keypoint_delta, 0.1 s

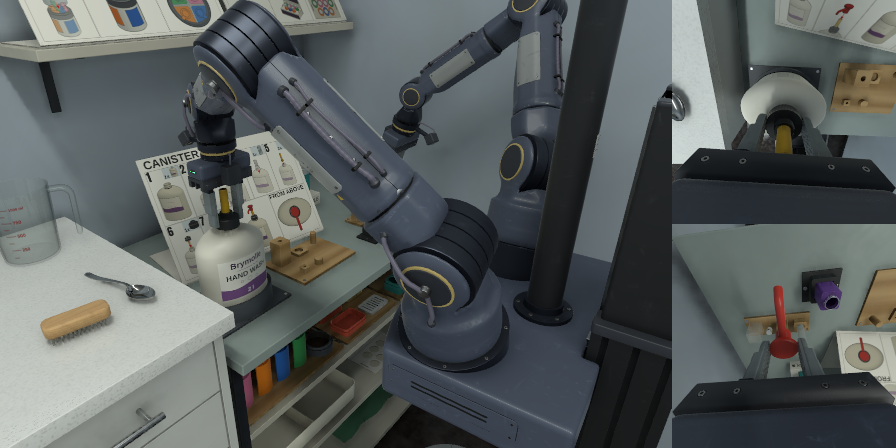R 137 435 1244, -24 95 21, -65 0 -76, 36. L -220 388 852, 0 100 1, 67 0 74, 47. Base. Camera 599, -1 43 90, 100 2 0

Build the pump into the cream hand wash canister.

R500500500477500472524500527 L500500499509499507492499493 B500500500
